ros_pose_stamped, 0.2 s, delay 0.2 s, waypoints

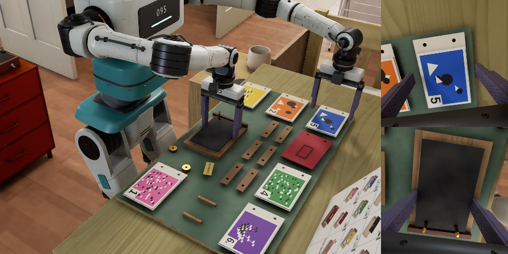R 354 27 40, 0 0 -100, -100 1 0, 104. L 632 306 59, 0 0 -100, 100 -1 0, 119. Base. Camera 863 -970 844, -43 69 -58, 84 54 1
right_pose: {position: {x: 0.3536, y: 0.0266, z: 0.0398}, orientation: {x: 0.705, y: -0.710, z: 0.001, w: 0.001}}
right_gripper: {position: 0.1038}
left_pose: {position: {x: 0.6318, y: 0.3059, z: 0.0586}, orientation: {x: 0.712, y: 0.702, z: 0.001, w: 0.001}}
left_gripper: {position: 0.1191}
base: {forward: 0.0000, left: 0.0000, turn_left: 0.000}

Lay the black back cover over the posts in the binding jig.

right_pose: {position: {x: 0.3534, y: 0.0265, z: 0.0392}, orientation: {x: 0.705, y: -0.710, z: 0.002, w: 0.002}}
right_gripper: {position: 0.1168}
left_pose: {position: {x: 0.6319, y: 0.3058, z: 0.0584}, orientation: {x: 0.714, y: 0.700, z: 0.001, w: 0.000}}
base: {forward: 0.0001, left: 0.0000, turn_left: 0.000}
